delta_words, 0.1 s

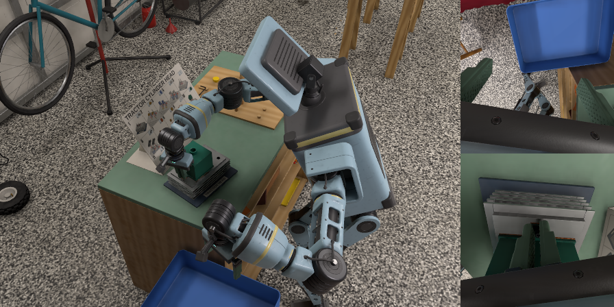R -233 1298 1200, 8 99 9, -92 4 39, 8. L -62 1142 713, 0 100 0, -66 0 75, 110. Base. Camera 1399, -3 70 71, 100 4 0

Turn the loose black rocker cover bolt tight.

R left 2 away 1 tipaway 3 cw 28 tipleft 3 close 8 L right 0 B500500500
